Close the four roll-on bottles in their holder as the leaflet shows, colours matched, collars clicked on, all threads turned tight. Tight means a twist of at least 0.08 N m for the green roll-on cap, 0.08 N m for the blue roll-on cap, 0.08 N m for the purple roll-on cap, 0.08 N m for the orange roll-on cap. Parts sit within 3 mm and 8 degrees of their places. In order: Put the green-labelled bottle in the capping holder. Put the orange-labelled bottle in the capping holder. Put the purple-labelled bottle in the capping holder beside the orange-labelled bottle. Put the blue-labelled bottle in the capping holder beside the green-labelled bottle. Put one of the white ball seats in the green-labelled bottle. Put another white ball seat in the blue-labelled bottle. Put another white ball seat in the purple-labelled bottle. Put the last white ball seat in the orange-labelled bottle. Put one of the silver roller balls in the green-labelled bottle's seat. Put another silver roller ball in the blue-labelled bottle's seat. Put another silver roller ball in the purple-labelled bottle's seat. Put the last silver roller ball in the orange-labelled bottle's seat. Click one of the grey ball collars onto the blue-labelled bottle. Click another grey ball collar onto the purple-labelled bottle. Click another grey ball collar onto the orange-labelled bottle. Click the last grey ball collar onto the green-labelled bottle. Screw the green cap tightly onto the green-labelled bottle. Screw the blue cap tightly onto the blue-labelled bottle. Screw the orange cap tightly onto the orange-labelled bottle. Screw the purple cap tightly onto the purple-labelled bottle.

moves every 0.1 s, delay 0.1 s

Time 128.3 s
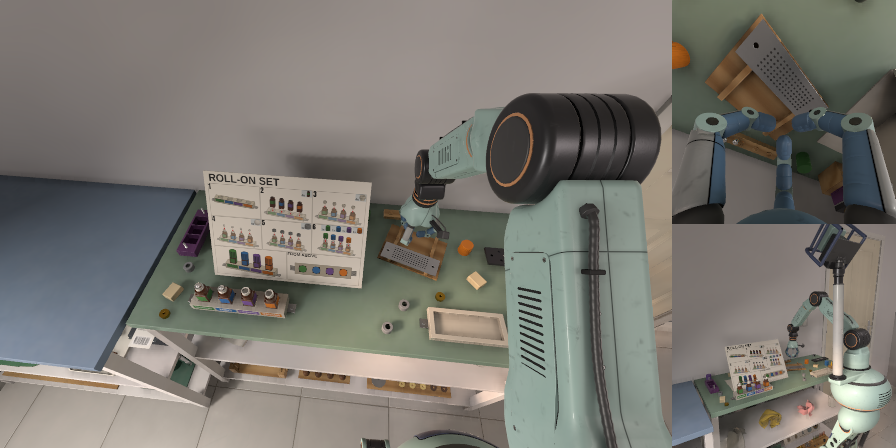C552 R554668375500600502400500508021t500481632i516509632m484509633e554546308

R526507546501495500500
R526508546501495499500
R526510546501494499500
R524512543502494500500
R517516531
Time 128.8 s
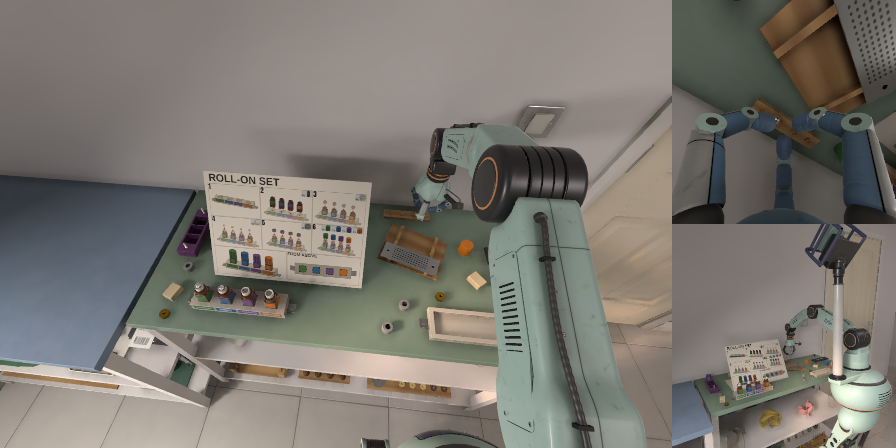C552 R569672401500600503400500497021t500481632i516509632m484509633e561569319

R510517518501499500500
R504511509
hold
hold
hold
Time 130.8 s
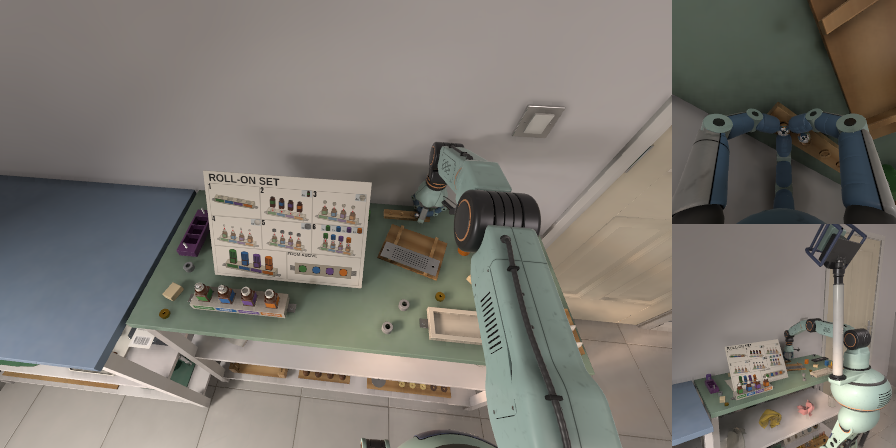C552 R572688408500600504400500495012t500486633i513507633m488507633e564594325

Rt500501499i498499499m503499498
Rt500503498i498499498m504498497
R501500501
R501496500
R500492500
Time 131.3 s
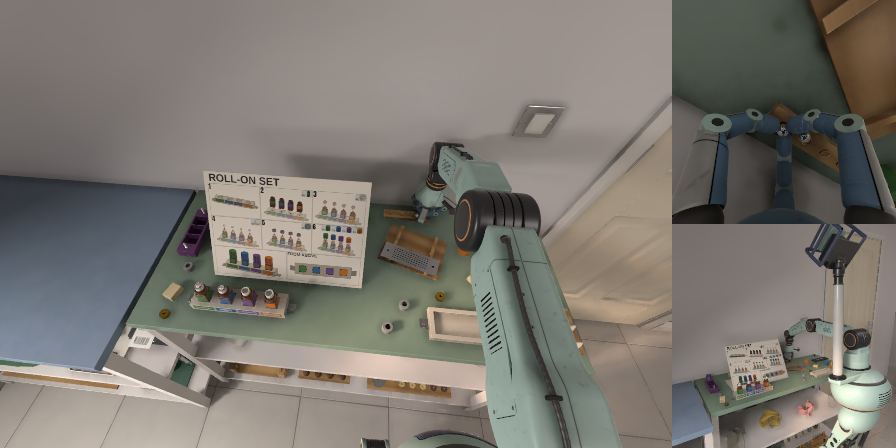C552 R572688408500600504400500495011t500486632i511506632m489507632e564594324

R500488500m503497499
R500487500
R500486500
R500489500
hold
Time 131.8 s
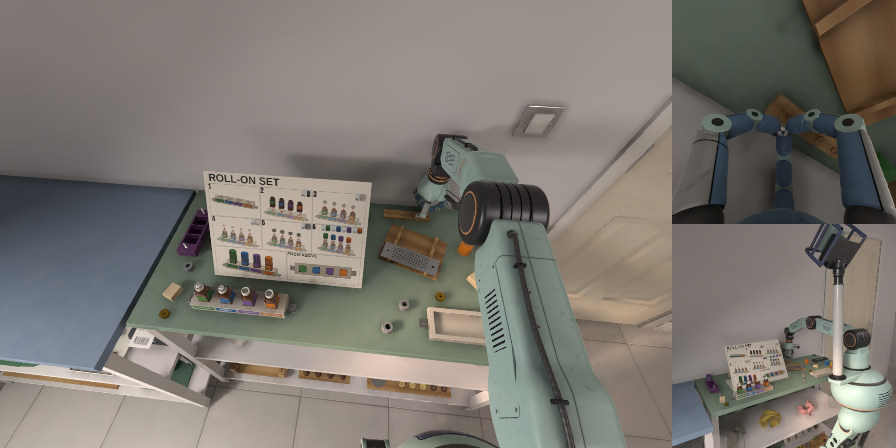C552 R572681408500600504400500495010t500486632i511506632m489506633e564589324

hold
hold
hold
R496488494
R492478487
R485479474500503500500
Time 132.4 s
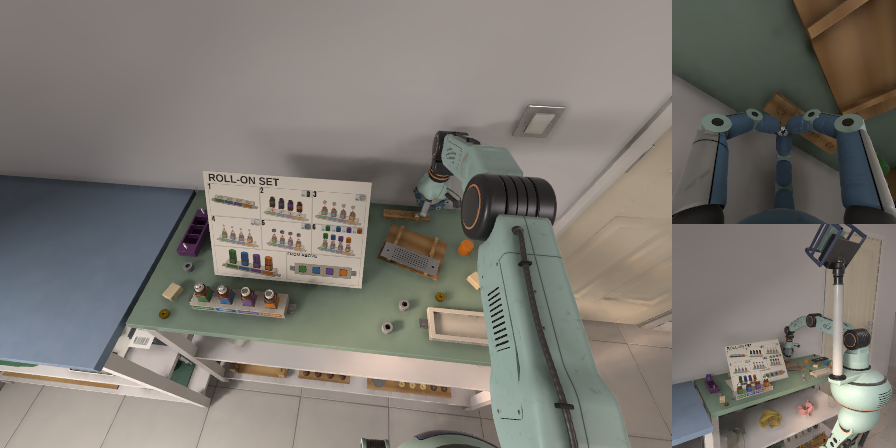C552 R571677406500600504400500495010t500486632i511506632m489506633e564585323

R478487460499505500500
R475491455499506500500
R474494454499506500500
R474496453499506500500
R474496454499507500500
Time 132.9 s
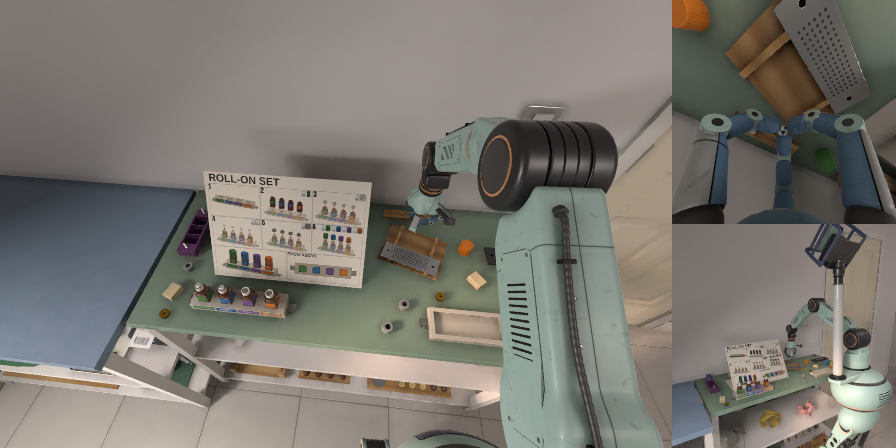C552 R559671384500600505400500504010t500486632i511506632m489506633e558557314

R474495455498507500500
R474494456498506501500
R473493455499506501500
R473492455499506500500
R473491456498506500500
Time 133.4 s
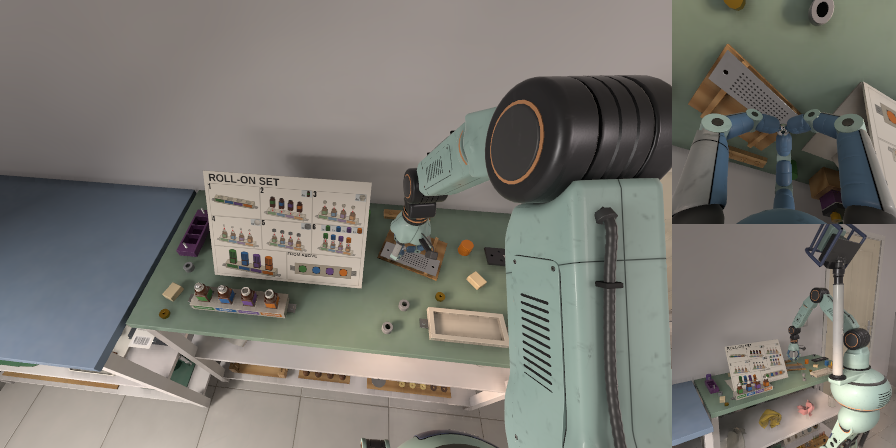C552 R544668359500600504401500517010t500486632i511506632m489506633e550539303

R472491458498506501500
R467492462499506501500
R461492466499507500500
R456493474499507500500
R452495483499506500500
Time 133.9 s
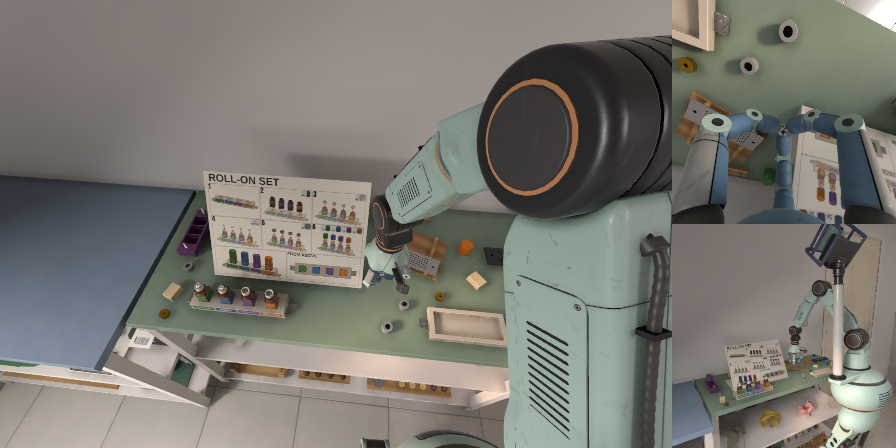C552 R526664338501600503404500529010t500486632i511506632m489506633e541529291

R449496490499506501500
R449497496499506501500
R448497499499506501500
R448497499499506500500t500502499m503497497
R447497499499506500500
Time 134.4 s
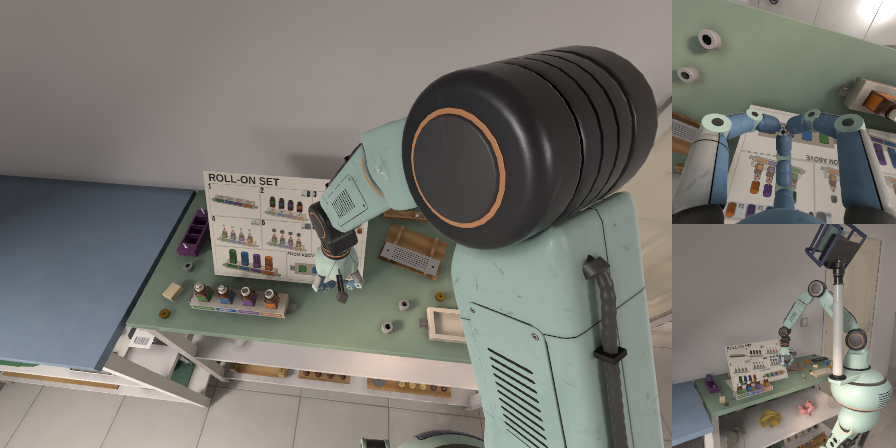C552 R498661333501600502408500540010t500486632i511506632m489506633e528530287

R447497499499506501500
R448497498500506501500
R448497498500507501500
R448497499500507501500
R448498499499506501500
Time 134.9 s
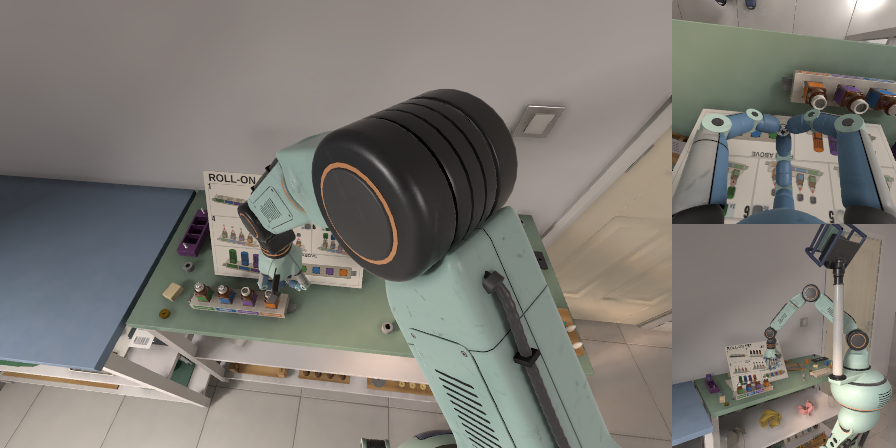C552 R468660332501600501414500551010t500486633i511506632m489506633e513536286

R449500498499506501500
R452504498500505501500
R466511499500503500500
R482516500
R493511500
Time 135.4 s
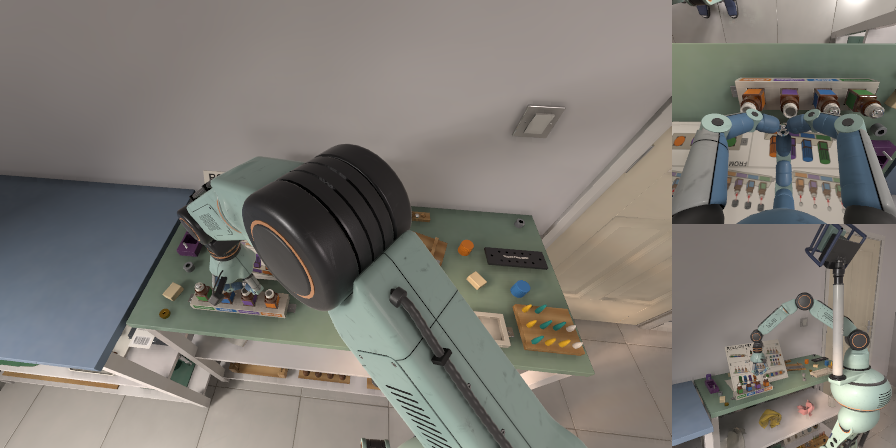C552 R445662331501600500419501559010t500486633i511506632m489506633e500547286

R498504500
R500500500501500501500
hold
hold
R500504500
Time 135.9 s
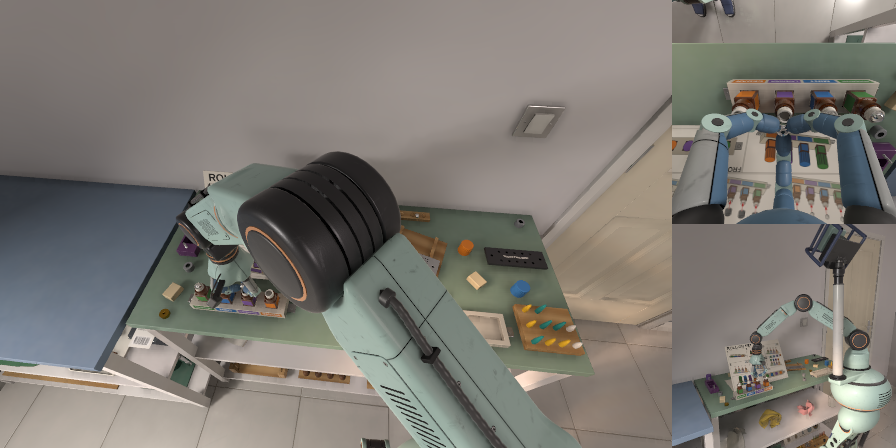C552 R444664331500600500419500559010t500486633i511506632m489506633e498549287

R500508501
R499509501
R499508501
R500508501
R500506500i499499499m502498498
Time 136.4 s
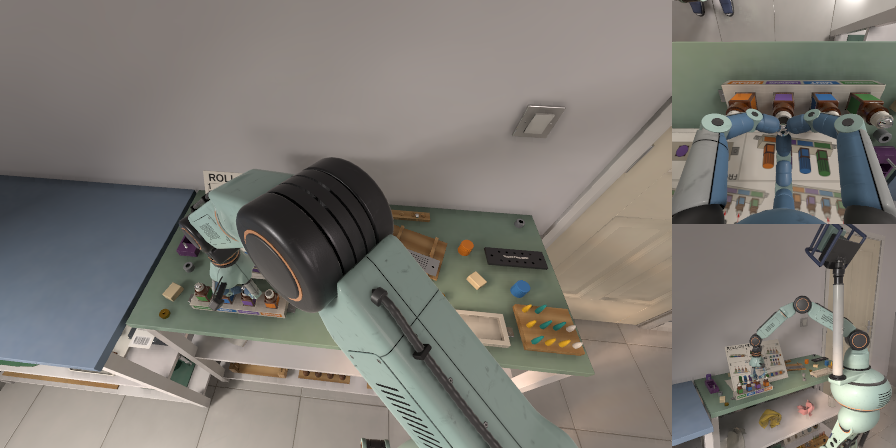C552 R444668332500600500419500559010t500486633i511506632m489506633e497552288

R500504500t500501500m501499500
Rt500499500i501501500m499501500
Rt500497500i503502500m497502500
Rt500495500i504502500m496502500
Ri503502500
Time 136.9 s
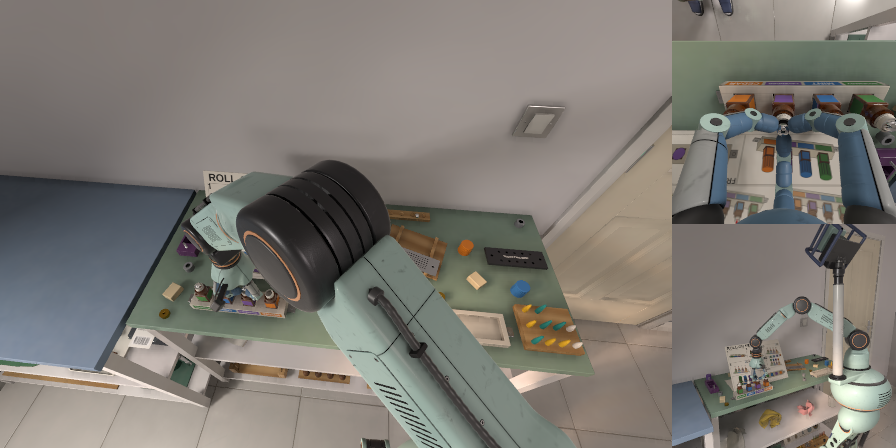C552 R444670332500600500419500559014t500484633i513507632m487507633e496553288

Rt500499500i503502500m497502500
hold
Ri501501500
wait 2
R506489500
R515479501
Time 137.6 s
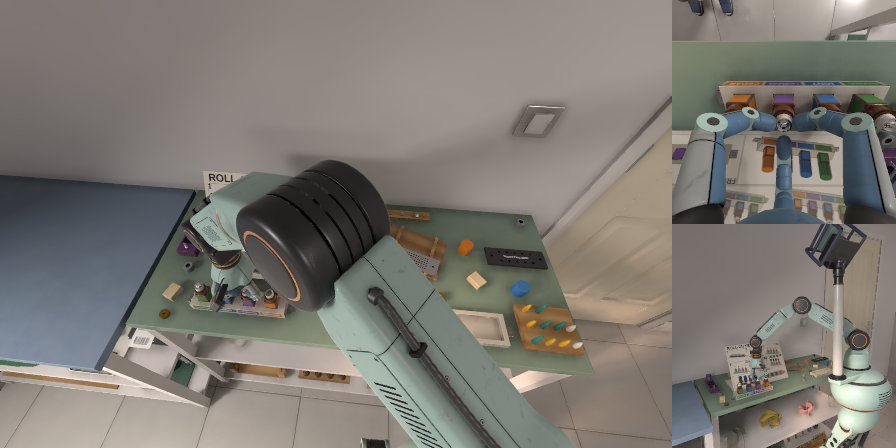C552 R444670332500600500419500559021t500482633i516509632m484509633e496553288

R530481502500503500500
R544489503500505500500
R551496503500506500500
R551499503500506500500
R551500503500506499500
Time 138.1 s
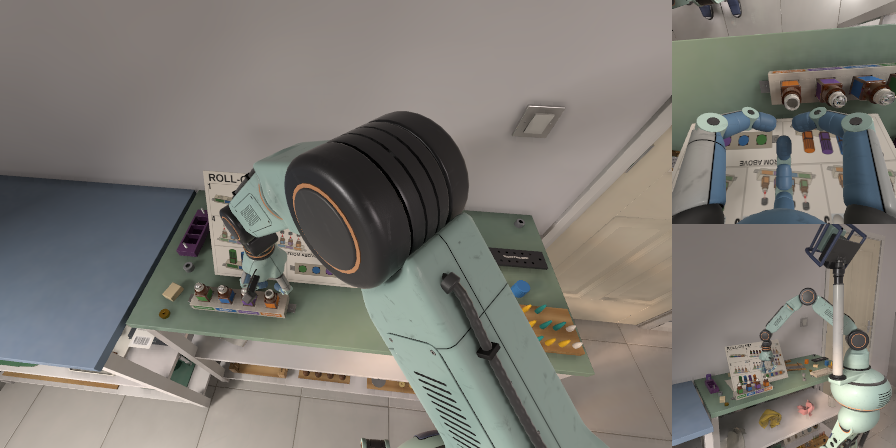C552 R465663333499600501424499564021t500482633i516509632m484509633e508541288

R551500503500506499500
R551501503500506499500
R550501503500506499500
R551501503500506500500
R551500503500506500500
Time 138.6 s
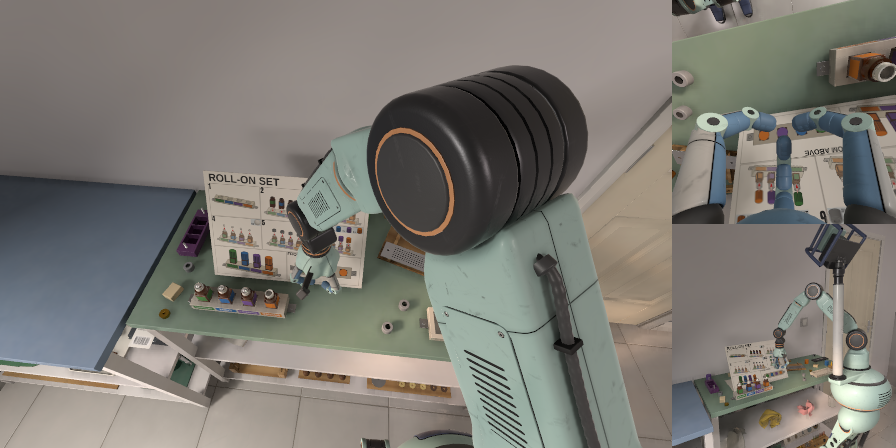C552 R493663335500600501431499573021t500482633i516509632m484509633e522533289

R551500503500506499500
R550501504500506499500
R550501506501506499500
R550502509500506499500
R546502517500505500500
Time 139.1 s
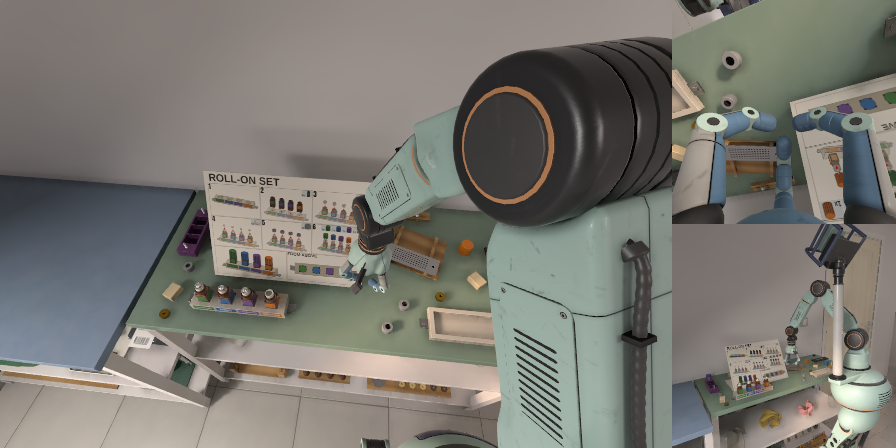C552 R521663338500600502440498580021t500482633i516509632m484509633e537529290

R543503525501506500500
R536505533501506499500
R531506539500506499500
R526506543500506499500
R524506545501506499500
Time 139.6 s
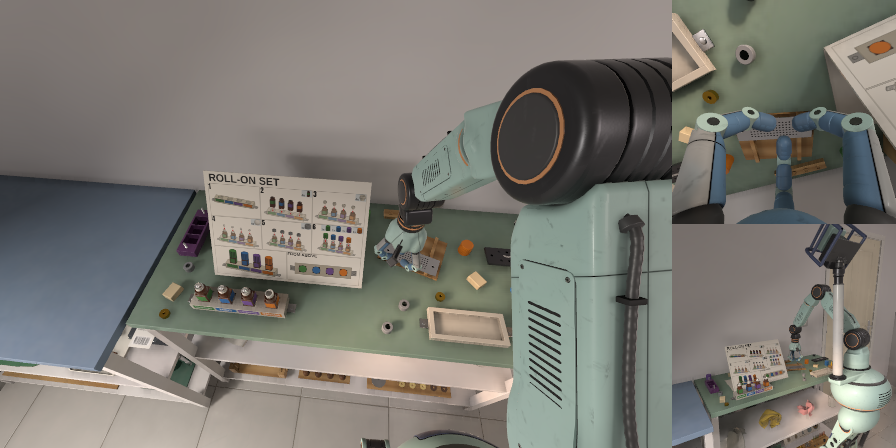C552 R542666355500600502450498586021t500482633i516509632m484509633e548534298

R523506545501506500500
R522506545501506500500
R523507546501506500500
R523507546501506500500
R522507546502505500500
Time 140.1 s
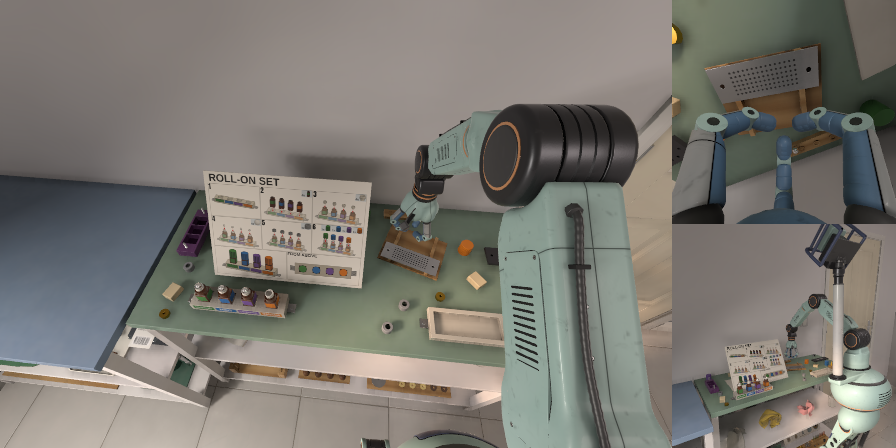C552 R555669381500600502460498592021t500482633i516509632m484509633e555550311

R520507546502505500500
R519508546501506499500
R516510544501506499500
R511515531501504500500
R506518516
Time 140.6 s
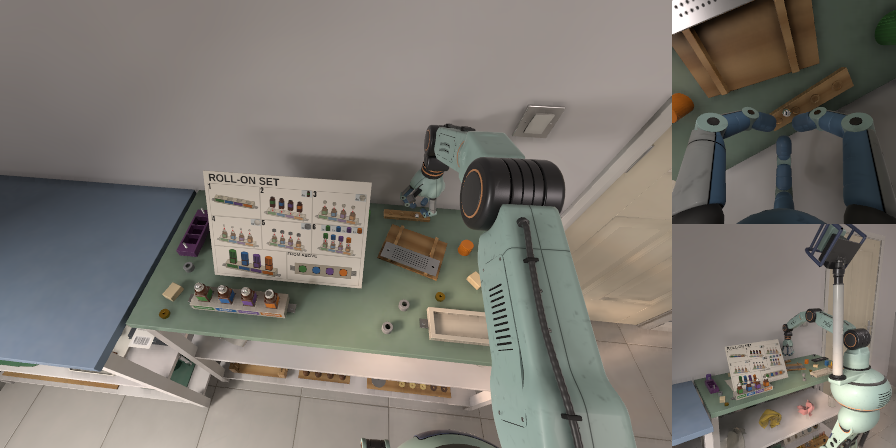C552 R566674404500600502470498595021t500482633i516509632m484509633e560575322

R502512507
hold
R499500500
R499500500501500500500
hold
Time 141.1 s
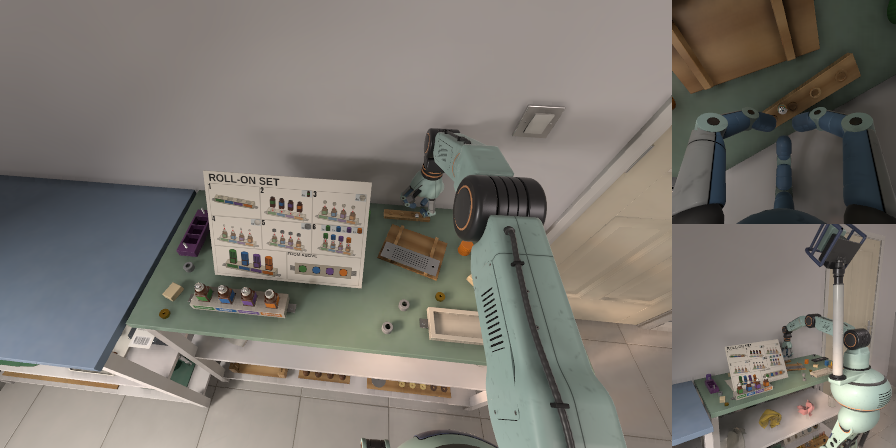C552 R566678407500600503470497595021t500482633i516509632m484509633e561585324

hold
R500507499
R500514498
R500517499
R500517499
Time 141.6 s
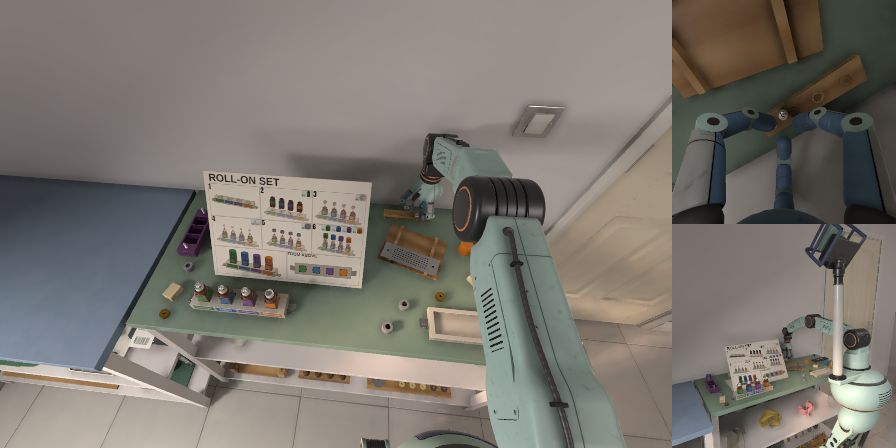C552 R566682407500600504470497595021t500482633i516509632m484509633e561586324

R500515499
R500512499
R500508500
hold
hold
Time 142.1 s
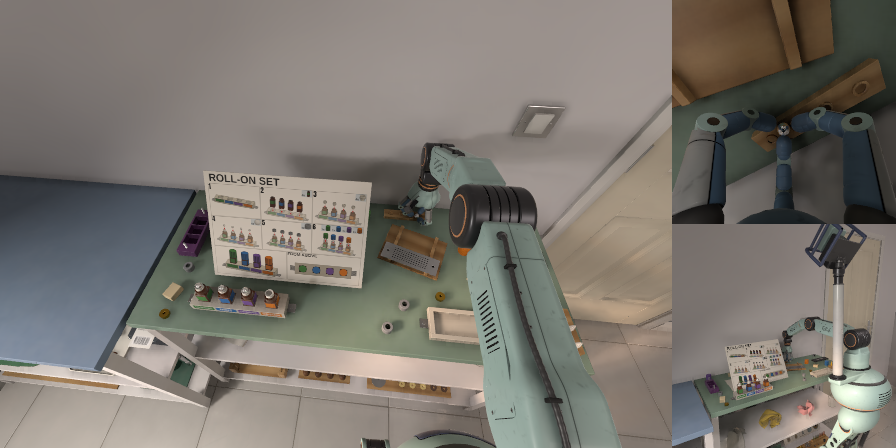C552 R566688407500600504470496595021t500482633i516509631m484509633e561591325

Rt500505500i497499501m505497500
hold
Rt500505500
Rt500505500i501501501m505497500
Rt500504500m505497500
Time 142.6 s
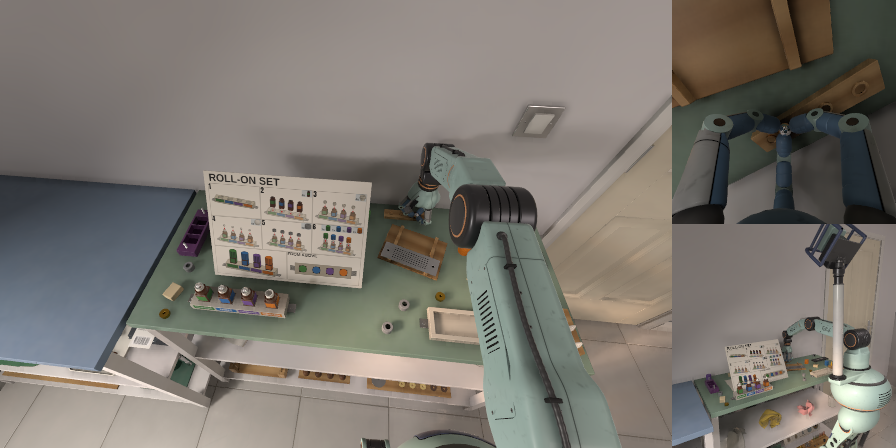C552 R566688407500600504470496595012t500487633i513508632m488507633e561591325

Rt500500499i499500500m502499498
R500501500t500500498i497499499m502498497
R500498500
R500494500
R500490500m502500499
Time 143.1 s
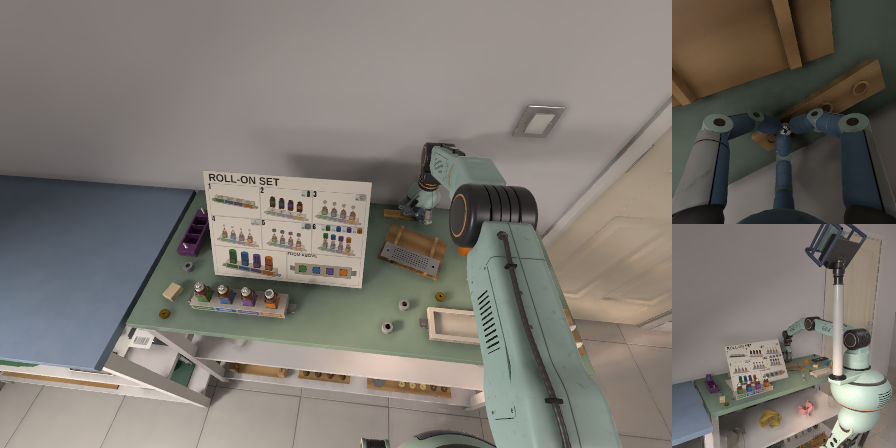C552 R566687407500600504470496595011t500487632i513508631m489506632e561591324

R500487500
R500487500i498499499
R500488500
R500493500i498498499
hold
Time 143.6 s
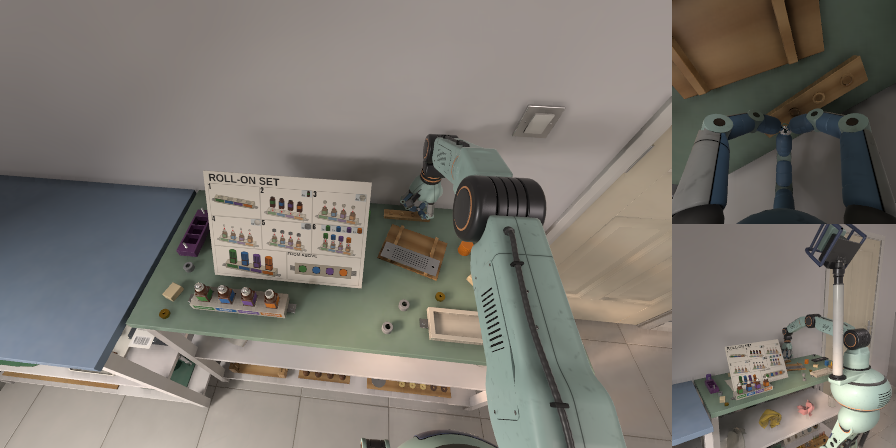C552 R566681407500600504470496595011t500487632i513508631m490506632e561586324

hold
R498486495
R496474487
R491475472500497500500
R485485457499494500500
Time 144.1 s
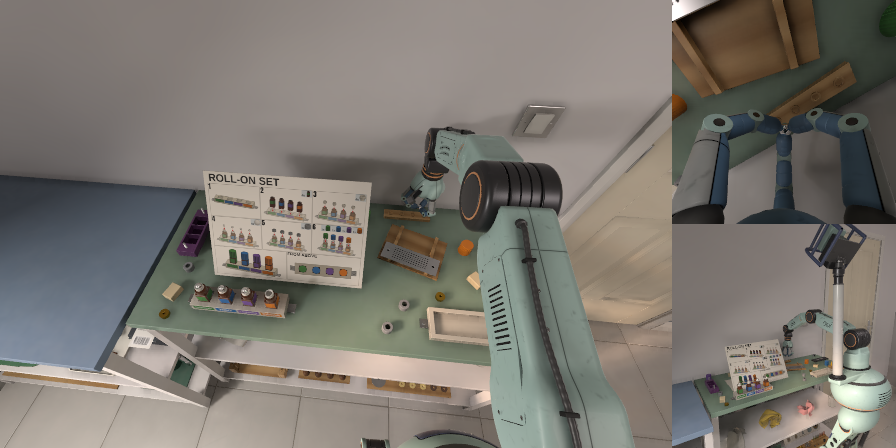C552 R565674403500600504470496595011t500487632i513507631m490506632e560577322

R480488452499493500500
R476488452499493500500
R473488453499493500500
R473488455498493500500
R471488455498493500500
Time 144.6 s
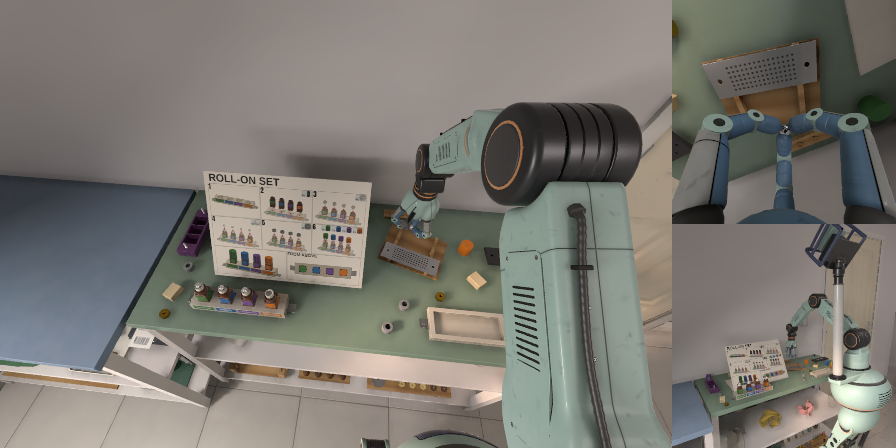C552 R553667377500600504457496590011t500487632i513507631m490506632e555549310

R471488455499493500500
R471488455499493500500
R471488456498493500500
R470488458498493500500
R468489459499493500500
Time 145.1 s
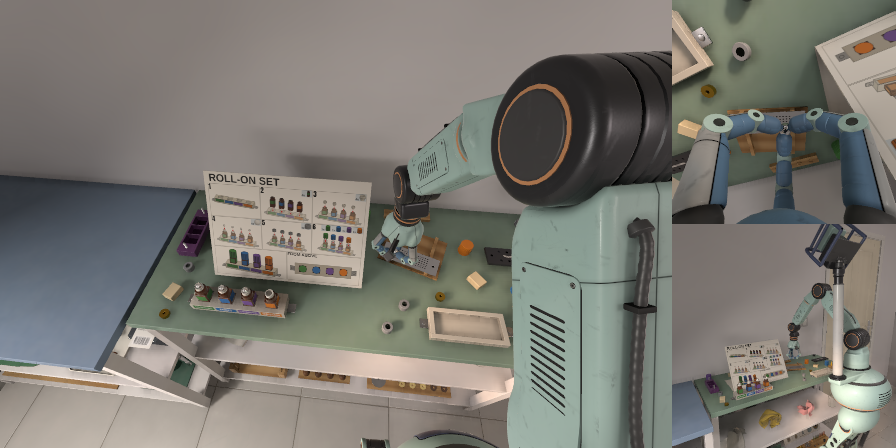C552 R537660352500600503446498584011t500487632i513507631m490506632e547533296

R463491463499493500500
R458493469498493500500
R452496478498493500500
R448498486499493500500
R447500492499493500500
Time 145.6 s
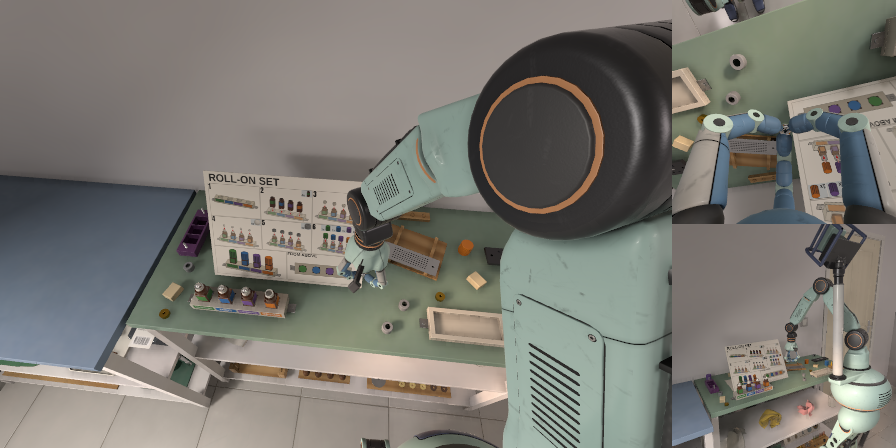C552 R514657335501600502435499576011t500487632i513507631m490506632e537525285

R447502495499493501500
R445502497499493501500
R445502497499493501500
R446502497500493501500
R447503497500493501500t500501500i497499498m501499500
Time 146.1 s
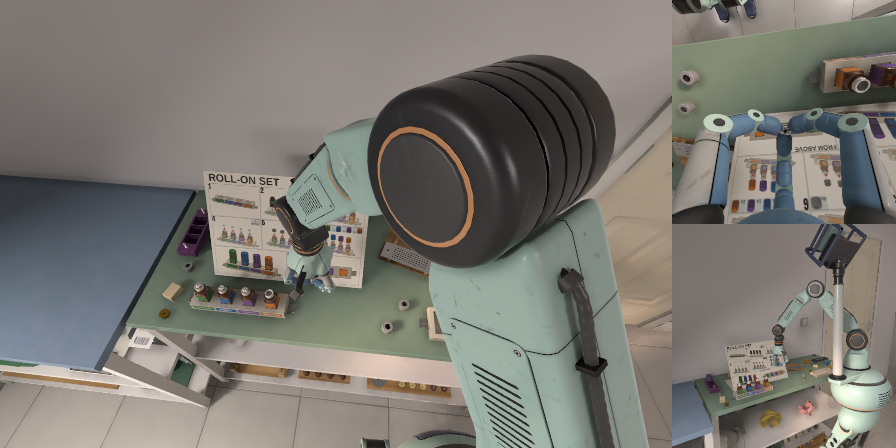C552 R484657332501600500425500567011t500487632i513507631m490506632e522530285

R447505496499493501500
R451508497499494501500
R465514498500496501500m501499499
R480518499
R493512500
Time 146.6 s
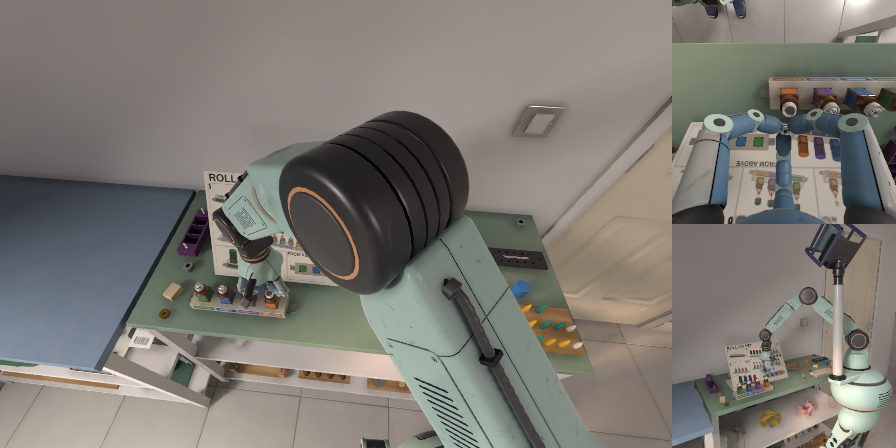C552 R461661330500600500419501559011t500487633i513507631m489506633e508540286

Rm502500499
hold
Ri498498499
R500501500
R500504500
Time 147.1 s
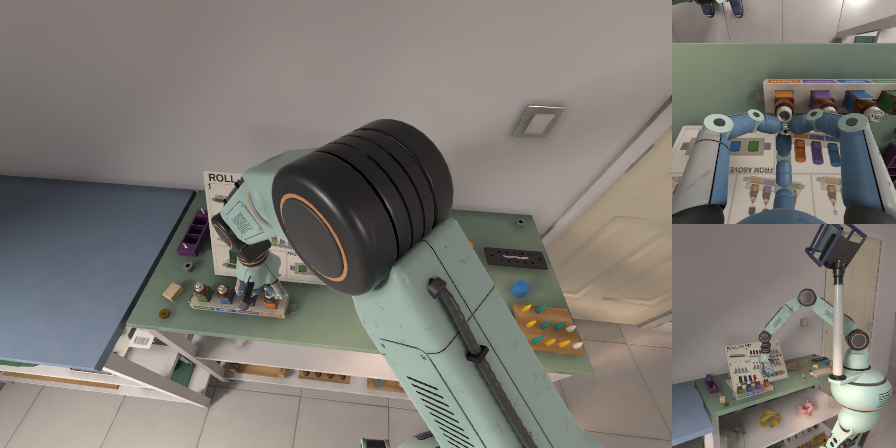C552 R459664330500600500419500559011t500487633i513507631m489506633e506542287

R500507500
R499508500
R499509500
R500508500
R501506500i498499499m501500499
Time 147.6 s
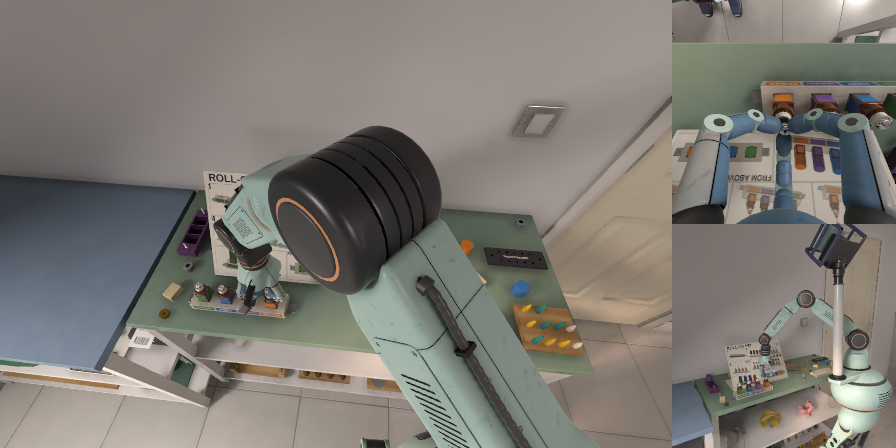C552 R459668330500600500419500559011t500487633i513507631m489506633e504544288

R500503500t500501500i499500500
R500501500t500499500i501501500m499501500
Rt500496500i503502500m497502500
Rt500495500i504502500m496502500
Ri503501500m495502500
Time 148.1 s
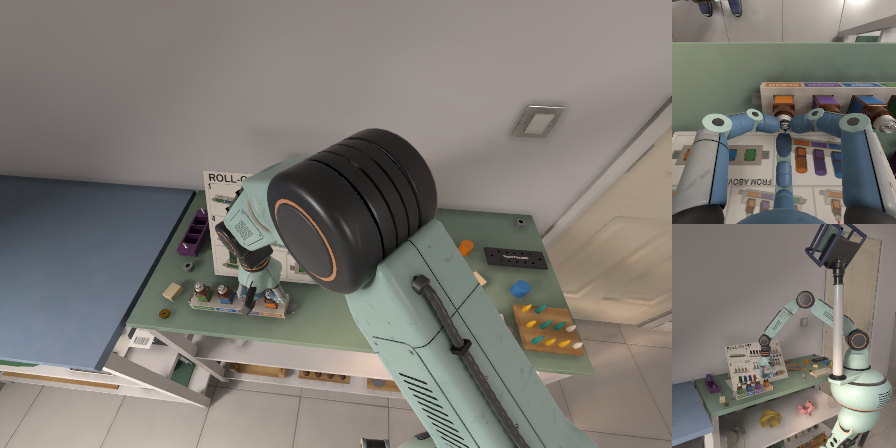C552 R459670330500600500419500559015t500485633i514508631m488507633e504545288

Ri500500501m497502500
Rt500499500
Ri499500501
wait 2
R500491500
R500482500
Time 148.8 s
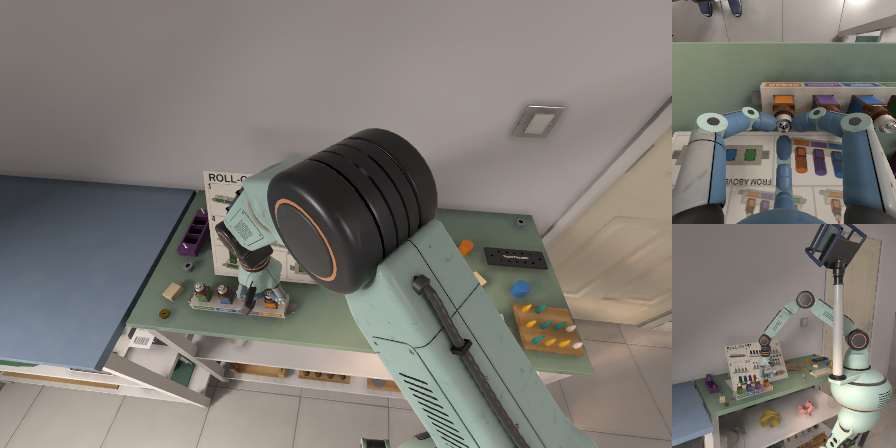C552 R459670330500600500419500559021t500482633i516509632m484509633e504545288

R500475500
R500473500
R500475500
R500482500
R500490500
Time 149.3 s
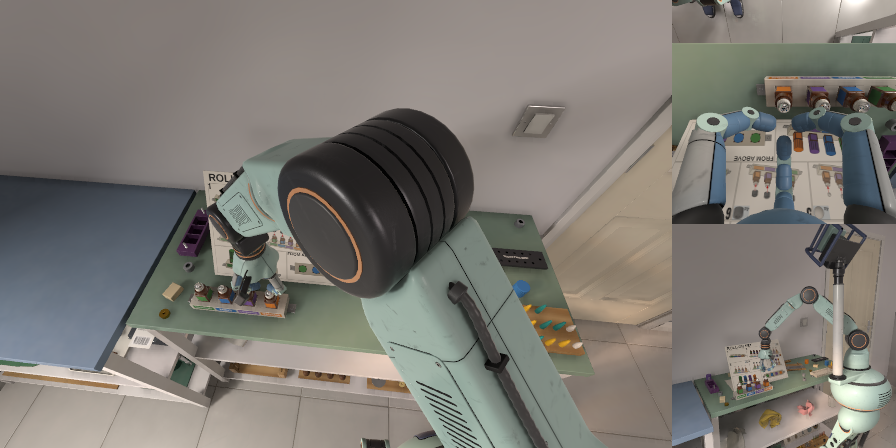C552 R459657330499600500419499559021t500482633i516509633m484509633e508538285

hold
hold
hold
Rt500497502i503501502m498501502
Rt500484511i514508511m486508511
Rt500462517i534520517m466519517
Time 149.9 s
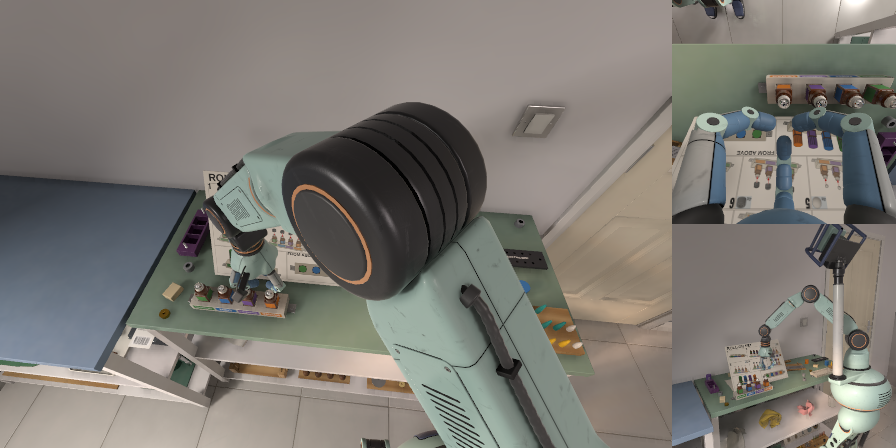C552 R459654330500600500419500559023t500480634i517509634m483510634e509537284

Rt500450512i548528512m452527512
Rt500456504i543525503m457525503
Rt500470497i527515497
Rm489507497
hold
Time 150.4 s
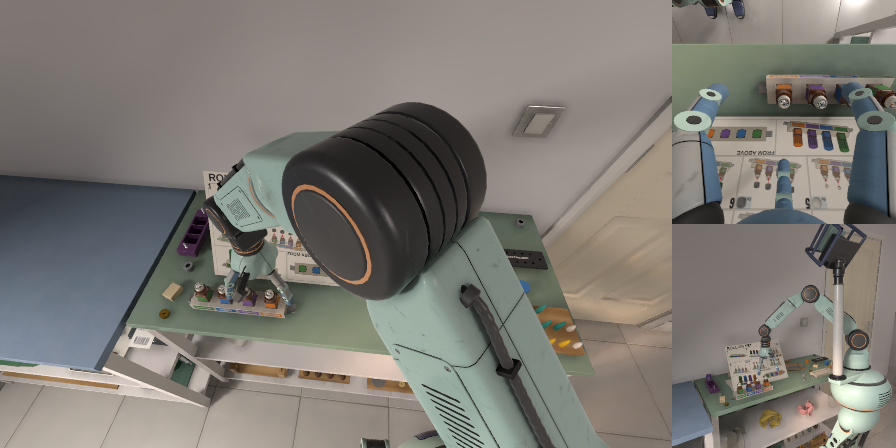C552 R459655330500600500419500559142t500422648i569540647m431540647e509537284

Ri501501500
R504501499t500512500i489494500m510494500
R512503498t500515500i489494500
R518505497t500512500m509494500
R520505496t500507499i491495499m509495499
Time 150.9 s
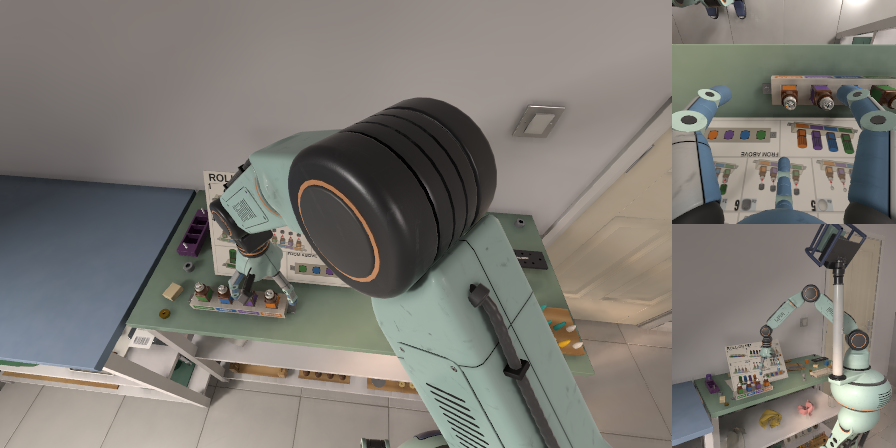C552 R462656329500600500419500558124t500431647i561535647m439536647e510536284

R520504496t500504500i490494500m509495500
R520505496t500505500i490494500m509495500
R519505497t500506500i489494500m510494500
R520504497t500507500i490494500m510494500
R520505496t500508500i490494500m510494500
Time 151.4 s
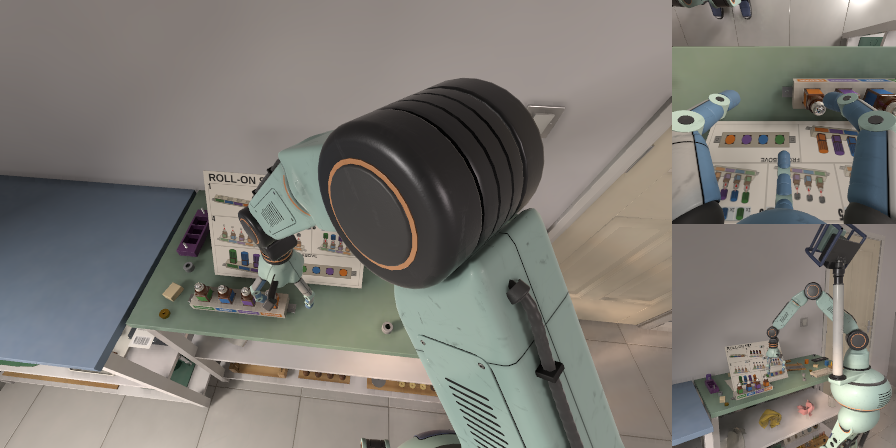C552 R473658327499600500419499559099t500439647i548527647m451528647e515533284

R519505496t500508500i489494500m510494500
R519505496t500508500i490494500m510494500
R520505496t500508500i490494500m510494500
R520505496t500508500i490494500m511494500
R519504496t500512500i491495500m510494500
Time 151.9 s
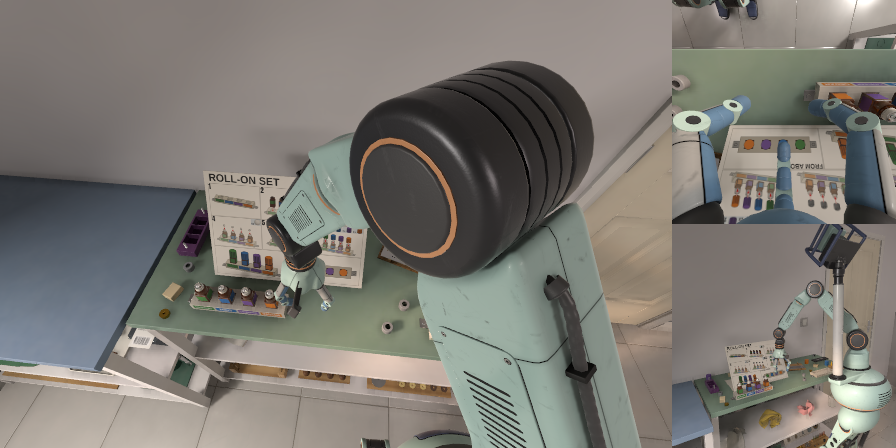C552 R484661325499600500419499558069t500451647i533519647m465520647e519531284

R519504496t500512500i495498500m505497500
R519505496t500512500i497498500m504498500
R519505496t500505500
R519505497t500502499i494496498m506496498
R520505496t500504500i499500500m501499500
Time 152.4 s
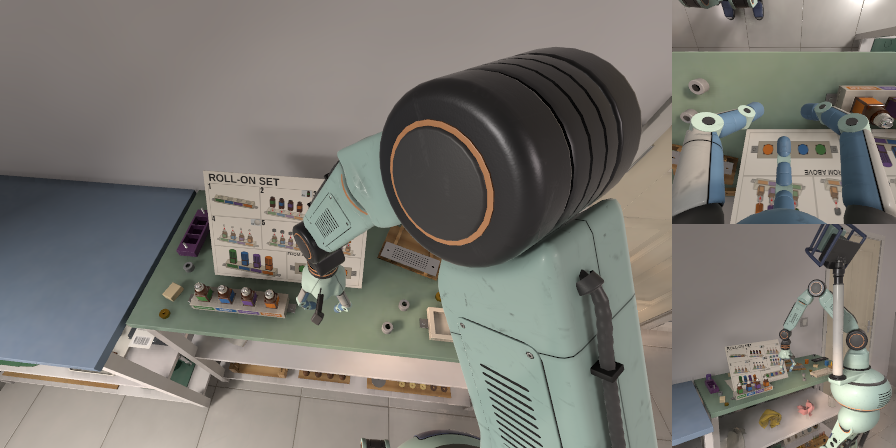C552 R495664323499600500419500558047t500466647i526515647m474515647e524529284

R520505496t500503499i497499499m503498499
R519504496t500504499i498499499m503499499
R519504496t500500501i501500500m500501500
R519505496t500502500i498499499m502499499
R520505496t500501501i503502501m497502501
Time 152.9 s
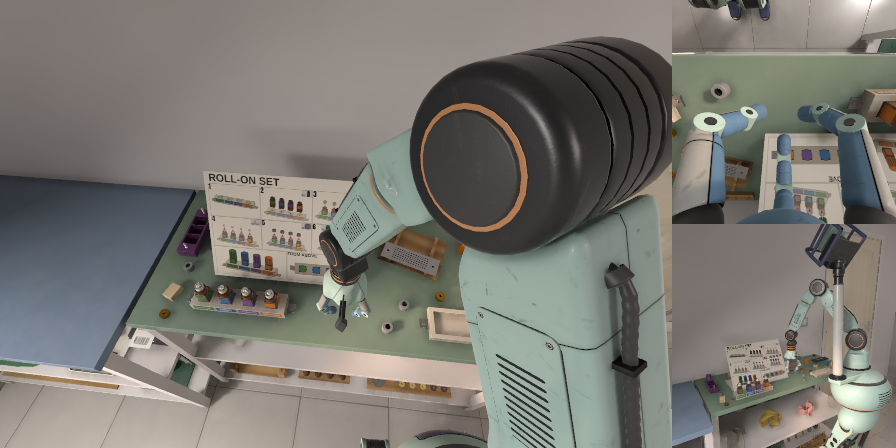C552 R506666321499600500419499559040t500469646i523513645m477513646e529528285

R520505496
R520505497
R519505496
R519505496
R519505496
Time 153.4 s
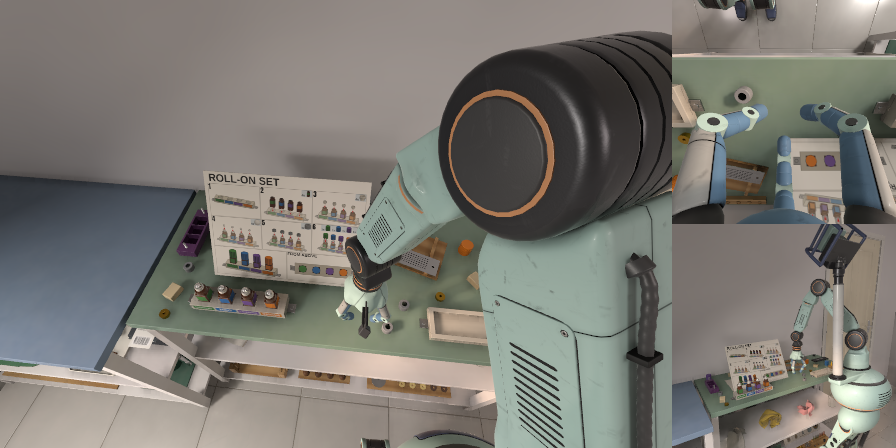C552 R516669319499600500419500558043t500470647i525515646m475515646e533527287

R519505496
R519506496
R519506497
R519507497
R519508496
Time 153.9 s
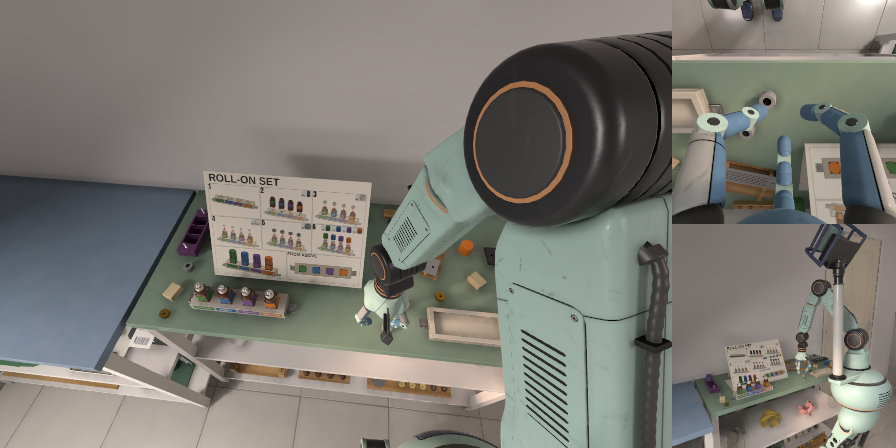C552 R528673317500600500419500558043t500470647i526515646m475515646e538528289

R516511497
R511514498
R506512499
R502505499
R501501500
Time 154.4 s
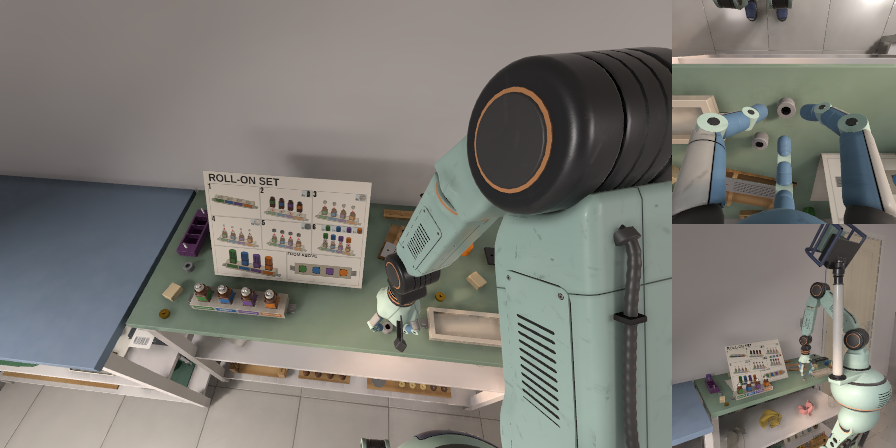C552 R534679316500600500419500558043t500470647i526515646m475515646e541532294

hold
R500500500
R499505500
R497513500
R497518501
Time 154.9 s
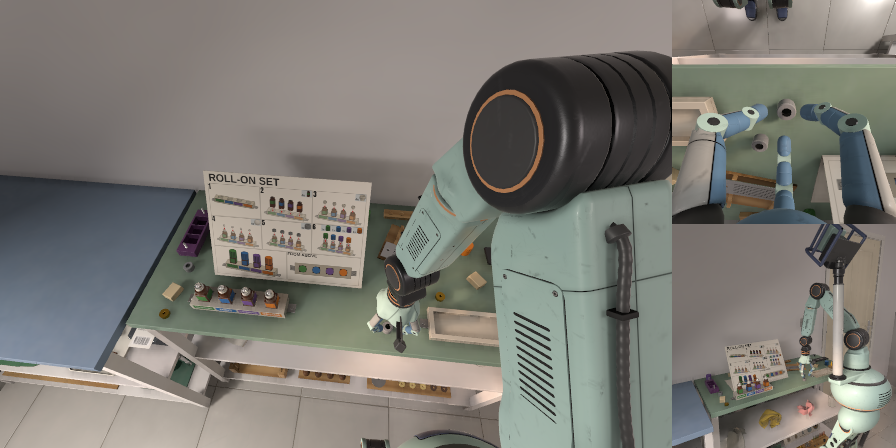C552 R534680316500600500419500558043t500470647i526515646m475515646e541533295

R498518501
R499514500
R500506500
hold
hold
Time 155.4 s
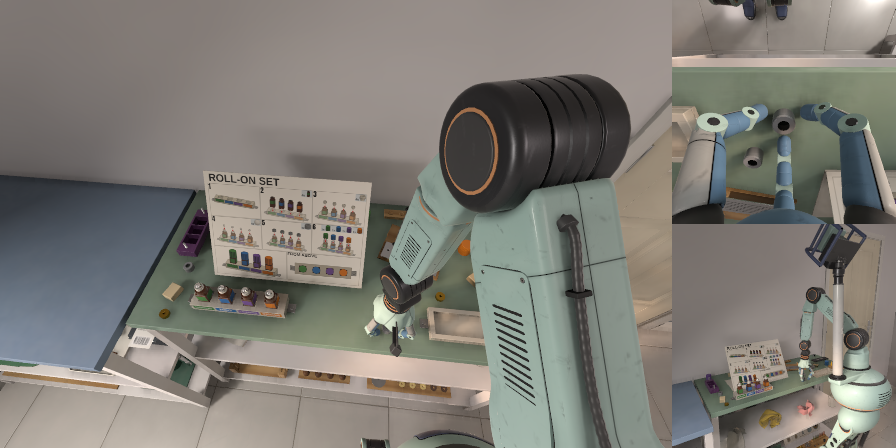C552 R533687316500600500419500558043t500470647i526515646m475515646e539539301

Rt500505500i497498500m504497500
hold
Rt500505500i496498500
Rt500505500i496498500m504498500
Rt500505500i497498500m504498500
Rt500505500i496498500m504498500
